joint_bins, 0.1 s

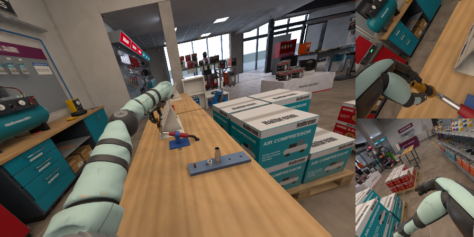R joints 21 105 59 144 -127 108 -62, 384 -243 340, 73 58 -36, 57 -81 -14, 81, tips 13 -10 103, 18 89 104, 3 90 105. L joints 118 80 -105 41 123 -130 143, 523 649 186, 0 0 -100, 49 -87 0, 20, tips 12 -23 104, 21 -55 106, 5 -56 105. Torso joints 143. Base. Head 47 12. Camera 202 69 439, 59 72 -37, 71 -68 -19

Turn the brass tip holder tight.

128 128 128 128 128 128 128 255 128 128 128 128 128 128 128 128 128 128 128 128 128 128 128 128 38 128 128 128 128 128 128 128 128 128 128 128 128 128 128 128
